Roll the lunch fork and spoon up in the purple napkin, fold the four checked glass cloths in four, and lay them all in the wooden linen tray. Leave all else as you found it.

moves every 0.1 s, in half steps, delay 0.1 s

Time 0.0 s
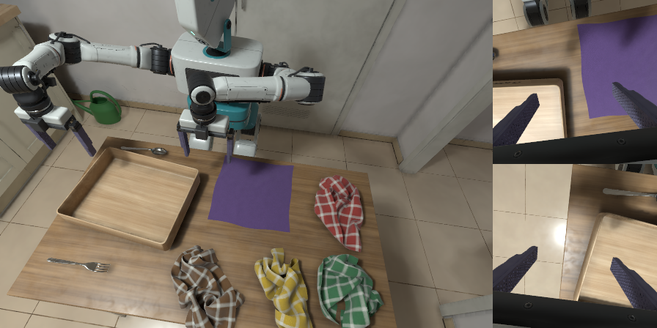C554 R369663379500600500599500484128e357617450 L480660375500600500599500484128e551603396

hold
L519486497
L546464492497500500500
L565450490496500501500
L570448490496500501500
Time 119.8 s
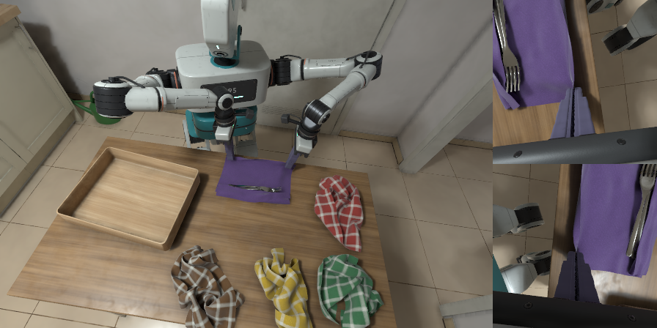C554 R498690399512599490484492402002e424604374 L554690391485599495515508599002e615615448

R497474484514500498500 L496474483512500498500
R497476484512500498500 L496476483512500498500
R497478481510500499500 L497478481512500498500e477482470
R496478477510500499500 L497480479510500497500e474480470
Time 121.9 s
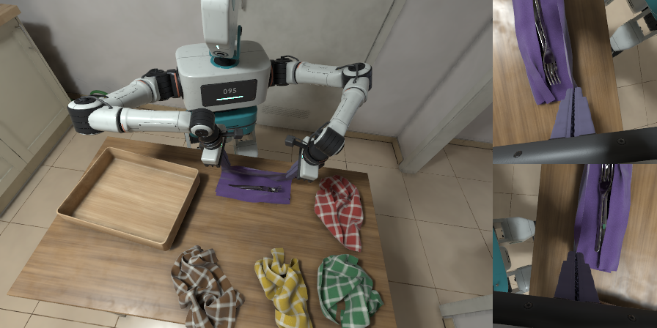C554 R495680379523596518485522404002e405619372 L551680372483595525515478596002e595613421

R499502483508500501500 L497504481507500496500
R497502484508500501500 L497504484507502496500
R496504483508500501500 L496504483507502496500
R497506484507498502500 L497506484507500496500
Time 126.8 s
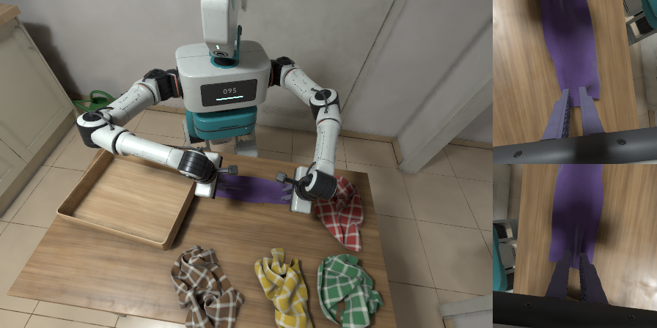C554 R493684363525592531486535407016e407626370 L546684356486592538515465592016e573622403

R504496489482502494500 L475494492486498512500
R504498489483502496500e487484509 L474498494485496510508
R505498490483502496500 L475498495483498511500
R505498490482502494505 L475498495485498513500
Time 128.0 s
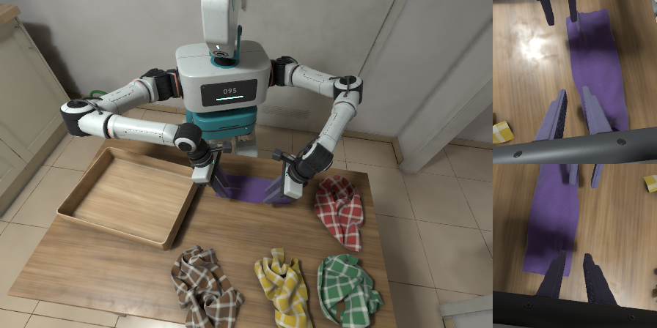C554 R496683356537593494484500401030e397621375 L530682352463593506515499599028e590618414

R502500499500500500500
hold
hold
hold
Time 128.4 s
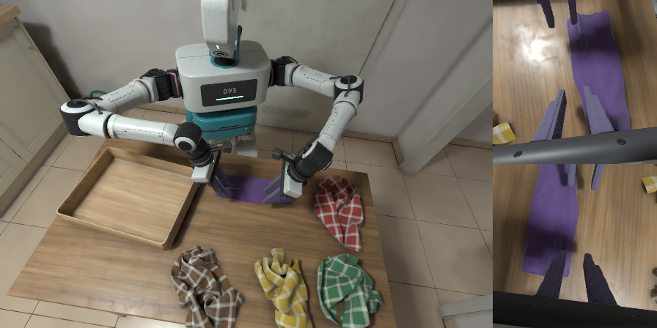C554 R496683356537593494484500401030e397621375 L530682352462592506515500599031e591618414

hold
R496512498497500500500 L492512497
R492524494 L481522493497500500500
R491528492497500500500 L477526491
R494526492496500501500 L479524494496500501500
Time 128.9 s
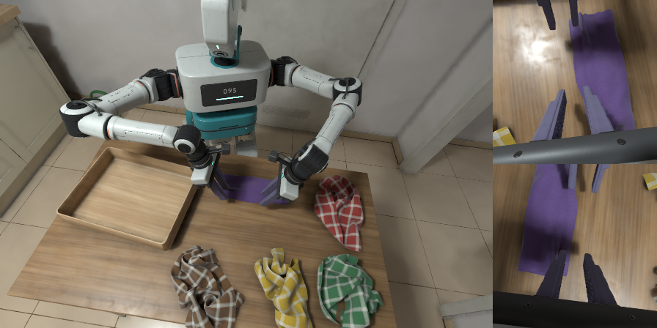C554 R494687355537593492484498401030e396623375 L526686351463593505516501599031e589620413

R496528495 L482526494
R497528497 L485526495497500500500
R496528498 L489528496
R497526500 L494528500e497506497
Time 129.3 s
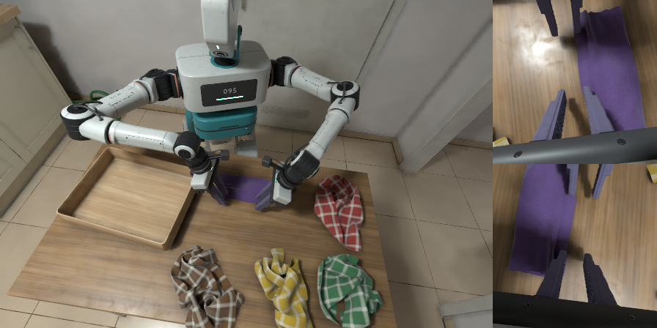C554 R494693354536593491484497401030e396626374 L523692350463593503516503599031e588622411

R500514500 L497518500
R500504500 L499506498
R500500500 L500500500
hold
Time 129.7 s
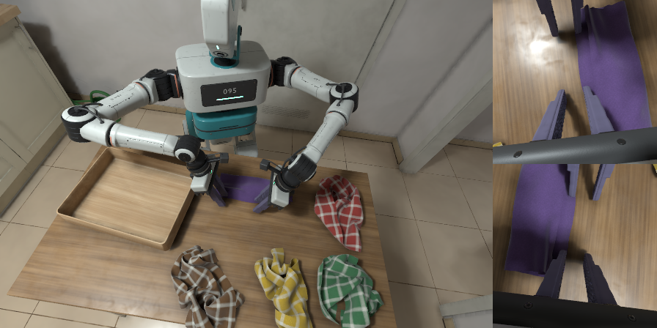C554 R493695354536593491484497401030e396627374 L523695350462593503516503599031e588622411

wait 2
L500500500
L500502500
R502502499 L500504500
L498504501
R500502500
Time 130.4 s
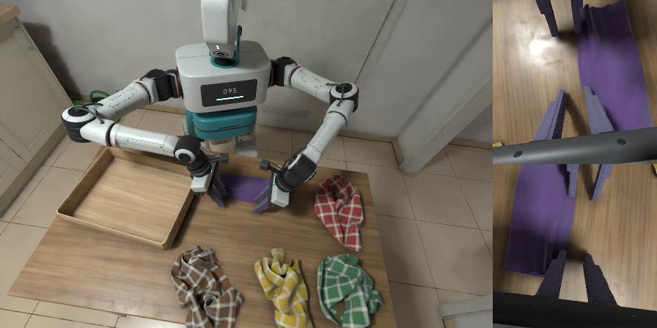C554 R494695354536593491484497401030e396627374 L523695350462593503516503599031e588623411

R500502500 L499502498
R500504497 L499502496
R501502492 L499500493
R498502488 L498500488
R498502488 L497502487
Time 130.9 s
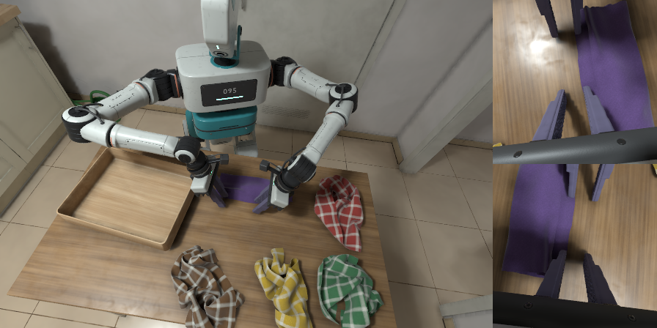C554 R494695353536593491484497401030e396627374 L522695349462593503516503599031e587623410

R498502488 L498502488
R498502488 L500502487
R497502487 L498504488
R497502487 L498504488
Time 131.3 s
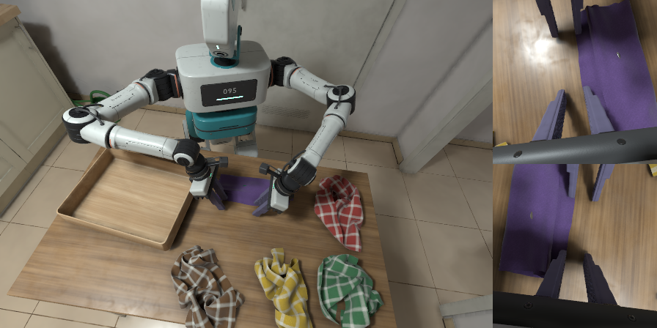C554 R493695351536593492484497401030e396628374 L522695346462593503516503599031e585624408

R498502488 L498504488
R500502487 L500504487
R500502487 L500504487
R498502488 L500504487
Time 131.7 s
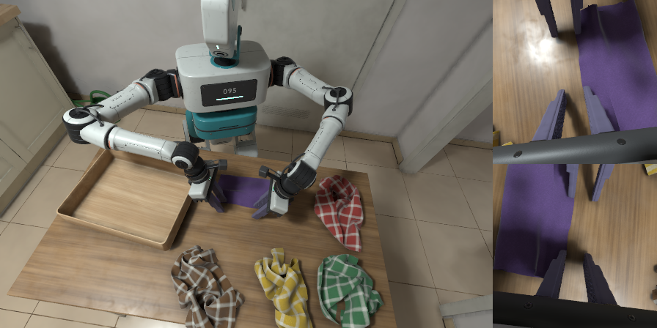C554 R493695348536593491484497401030e396628373 L522695344462593503516503599031e582625407

R498502488 L498504488
R498502488 L500504487
R498502488 L500504487
R498504488 L500504487
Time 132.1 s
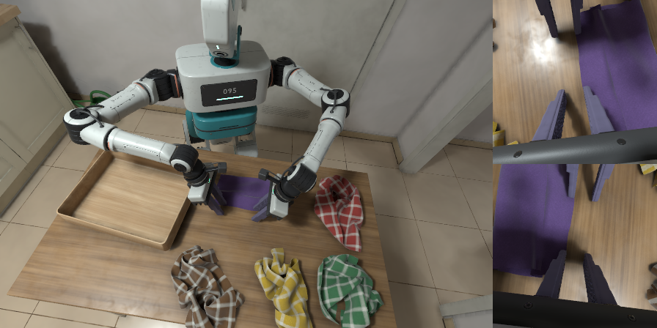C554 R492695346536593492484497401030e396628373 L521695341462593503516503599031e580626406

R498504491
hold
hold
hold
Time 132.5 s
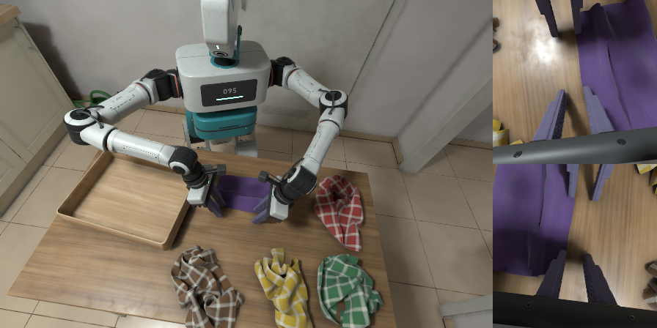C554 R492695344536593492484497401030e397629373 L521695340462593503516503599031e579626405

hold
L500504497
R499502496 L500504494
R498502491 L498504491
R498502488 L498504488
R498502486 L498504488
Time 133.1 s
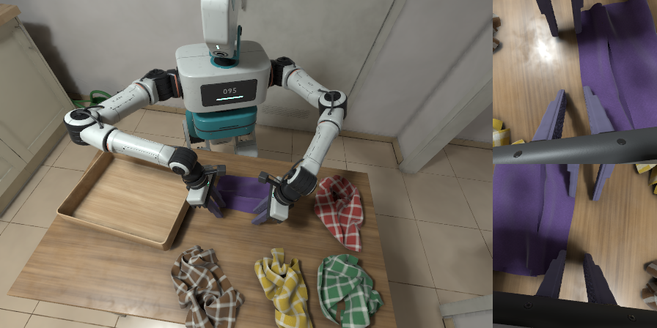C554 R492695343536593492484497401030e397629373 L521695339462593503516503599031e578627404

R498502486 L500504487
R498502488 L500504487
R498502488 L498504488
R498502488 L498504488
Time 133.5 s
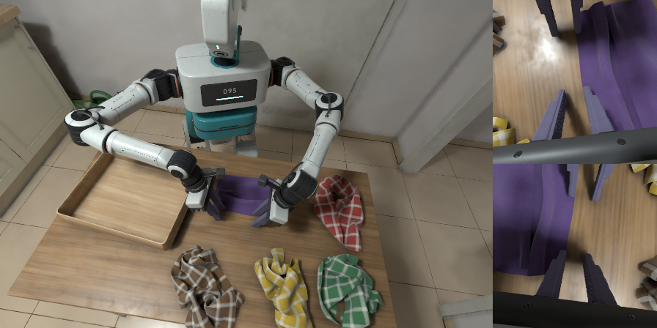C554 R492695341536593492484497401030e397629373 L521695336462593503516503599031e575628403

R498502488 L500504487
R498502488 L500504487
R498502486 L497504487
R498502486 L497504487
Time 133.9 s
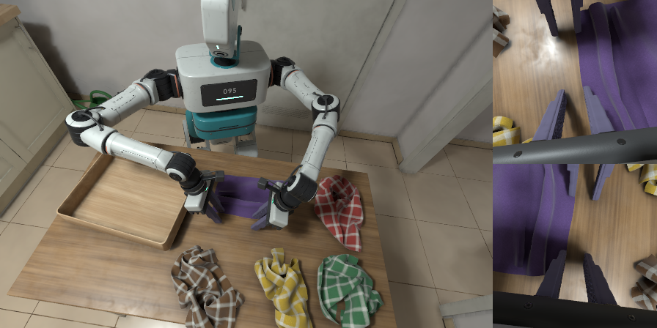C554 R491695338536593492484497401030e398629373 L520695334462593503516503599031e572629401

R498502488 L500504487
R498502488 L500504487
R500502487 L500504487
R500502487 L498504488
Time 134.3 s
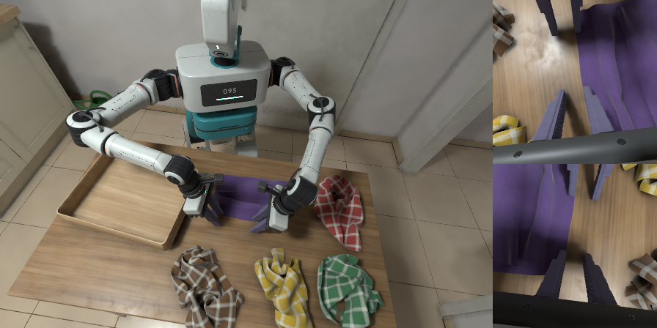C554 R491695336536593492484497401030e398630372 L520695331462593503516503599031e568630400

R498502488 L500504487
R498504488 L500504487
R501504492 L498504491
hold
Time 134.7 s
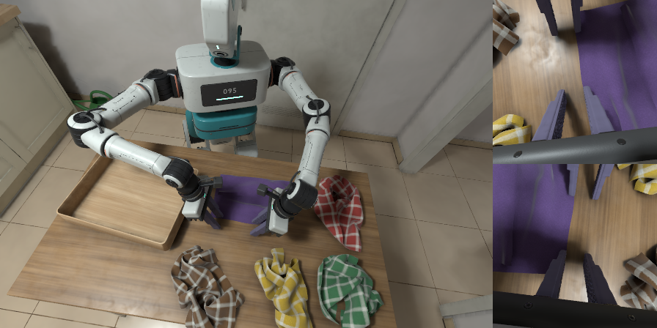C554 R490695333536593492484497401030e399630372 L520695329462593503516503599031e565631399

hold
hold
hold
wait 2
R498486501497500500500 L506484500
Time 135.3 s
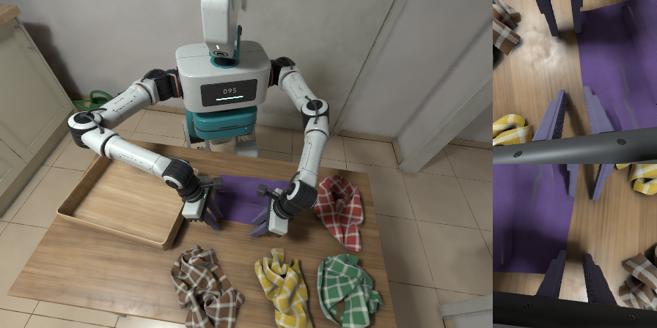C554 R491695333536593492484497401030e399630372 L520695329462593503516503599031e565631399

R500470503 L513466502
R501462507498500501500 L519458507499500496500
R501466510501500504500 L526464509498500491500
R500468513502500509500 L534470513499500490500
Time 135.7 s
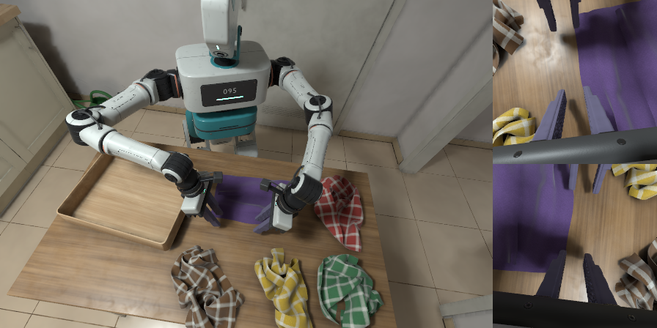C554 R490689334535593491484496401030e398628373 L523688330465593502516503599031e567628400

R500470516503500513503 L540474516500500487503
R500472518505500515500 L543476516501500486500
R501474520505500515504 L541476515501500486504
R500476518505500515500 L544476515500500487500
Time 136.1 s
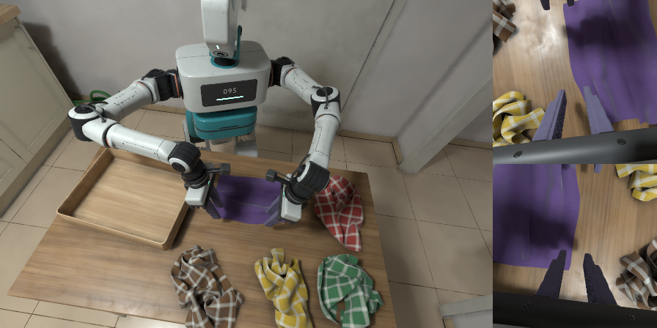C554 R490682339525597493485497401034e404622372 L533682333475597502516502599035e572620404

R498476520505500515500 L543476516500500487500
R500474521505502515500 L543476516501500486500
R500476518505502512500 L540478516501500486500
R501486510504500507500 L526486509
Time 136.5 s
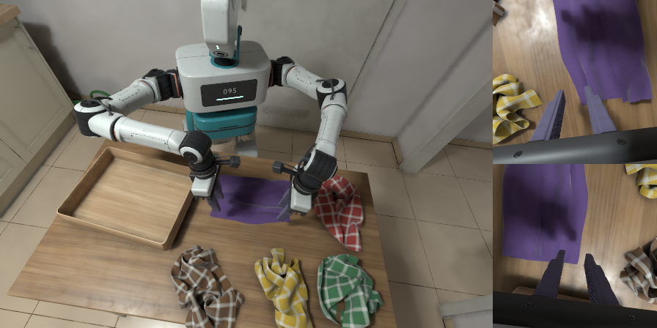C554 R490677343515599497484499401034e410617371 L542677337485599502516500599035e576615407

L507496502500500497500
hold
hold
R499518498500500503500 L504516505500492497500
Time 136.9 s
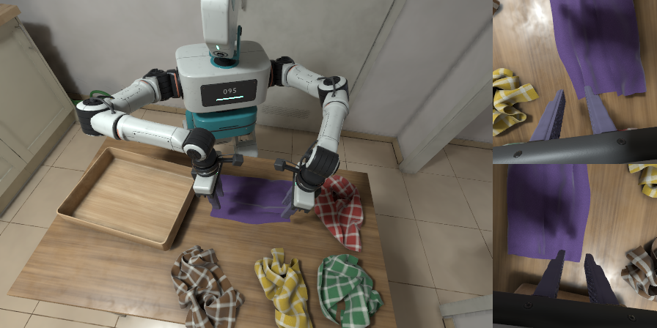C554 R490676343514599497484500401034e411616371 L543676337486599502516500599035e576615407

R497538497501500507500 L506534508500484494500
R500546497502500509500e518506493 L506542508501482492500e511498507
R500544497501500507500 L506542508499482493500e508496503
R497542497500500506500 L505542506500484494500
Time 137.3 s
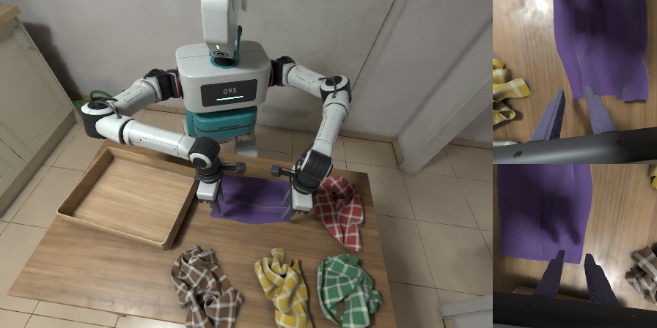C554 R490685343508600498484499401034e414618370 L545684339491600501503499600035e578615408

R499544498500500506500 L504544505500488494500
R502544499 L501548504500492497500
R500542500501500502500 L503544503500494497500
R499526498501500502500 L501526502500496497500
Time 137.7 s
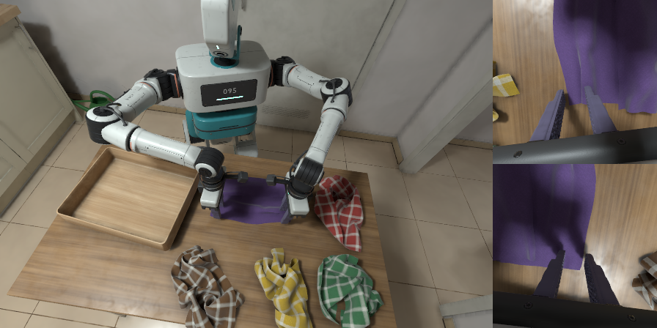C554 R490695343505600499484499401034e416622368 L545694340494600501495499600035e579618408

hold
L500500500
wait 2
R500502500 L500502500
R500504500 L500504500
